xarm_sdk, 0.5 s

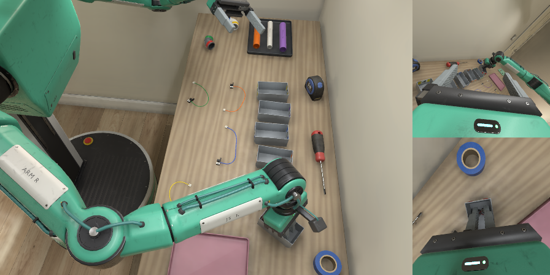R 791 -321 30, 23 -16 -96, -57 -82 0, 14. L 637 133 282, 58 -79 -18, -68 -59 42, 110. Camera 628 -607 828, -8 56 -82, 99 13 -1
right.set_servo_cartesian([790.8, -320.7, 30.2, 179.9, -16.6, -34.6])
right.set_gripper_position(107)
left.set_servo_cartesian([636.5, 133.1, 281.7, 112.6, -62.7, 15.9])
left.set_gripper_position(850)

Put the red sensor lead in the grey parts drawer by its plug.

right.set_servo_cartesian([790.4, -320.9, 53.3, 179.9, -16.7, -34.7])
left.set_servo_cartesian([636.4, 132.9, 281.8, 112.6, -62.7, 15.9])
